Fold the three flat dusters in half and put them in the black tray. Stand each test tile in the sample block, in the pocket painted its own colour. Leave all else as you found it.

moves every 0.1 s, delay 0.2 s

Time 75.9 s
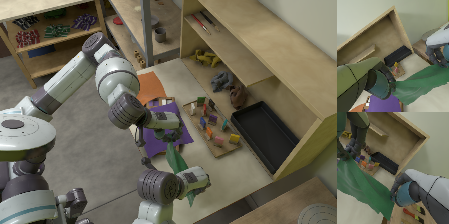C552 R512718330504600502591495542000t524565650i530584653m506572653e471723222 L492706374504600502410504457000t524440648i530421654m506418652e423677466

R476503487499500503500 L475502487e495486496
R483503491 L483502491499500502500e493485497
R489503494499499502500 L489502494499500502500e493486498
R496505498 L496505498e497495500
R502507501 L502506501
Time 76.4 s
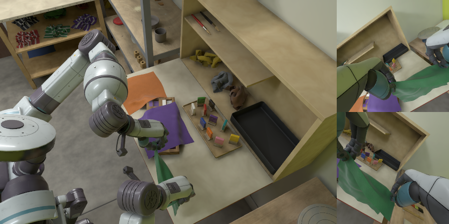C552 R499719324501600501591498542000t524566650i530584653m506572653e463722213 L479707367501600501410501457000t524440648i530421654m506418652e422672464

R507510504 L508510504
R511512505 L511511505
R513514506 L513514506
R514514506 L513515507
R515515507 L514516507
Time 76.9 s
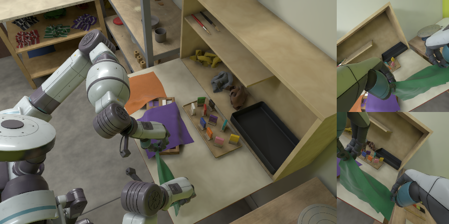C552 R501724325500600500590500543000t524566650i530584653m506572653e462723213 L481711368500600500410500457000t524440648i530421654m506418652e422673465

R516516507 L515515508
R516517508 L516516508
R517518508 L517517508e501509505
R520519509 L518518509
R522521510 L520519510
